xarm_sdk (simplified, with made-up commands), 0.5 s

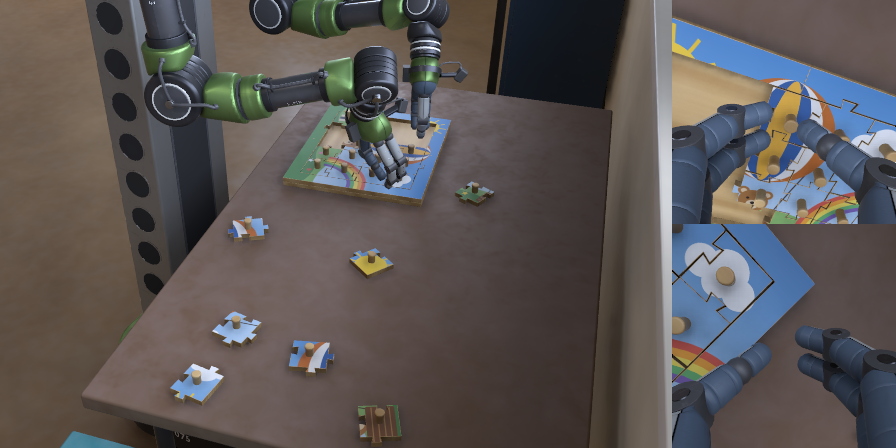R 424 -39 68, 28 13 -95, 87 -45 19, 18, tips 0 -18 146, 12 17 146, -12 17 147. L 412 156 76, 0 1 -100, 42 -91 -1, 18, tips 0 18 146, 12 -17 147, -12 -17 147. Base. Camera 928 -1207 852, -38 72 -58, 89 46 0
right.set_servo_cartesian([424.4, -38.9, 68.5, 168.7, -13.8, 65.4])
right.set_gripper_position(119)
right.move_thumb(0.0, -18.0, 145.8)
right.move_index(11.5, 16.6, 146.4)
right.move_middle(-11.5, 17.0, 146.8)
left.set_servo_cartesian([412.4, 155.8, 76.4, -179.4, -0.1, 24.5])
left.set_gripper_position(122)
left.move_thumb(0.0, 18.3, 145.6)
left.move_index(11.5, -16.8, 146.5)
left.move_middle(-11.5, -16.8, 147.0)
base.move(0.0, 0.0, 0.0)

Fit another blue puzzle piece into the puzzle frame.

right.set_servo_cartesian([525.7, -236.0, 68.9, 153.3, 8.0, 107.9])
right.set_gripper_position(122)
right.move_thumb(0.0, -18.1, 145.8)
right.move_index(11.5, 16.7, 146.4)
right.move_middle(-11.5, 17.2, 146.8)
left.set_servo_cartesian([444.5, -18.3, 72.6, -180.0, -0.2, 19.9])
left.move_thumb(0.0, 17.9, 145.5)
left.move_index(11.5, -16.9, 146.5)
left.move_middle(-11.5, -16.9, 147.0)
base.move(0.2, 0.1, 0.0)
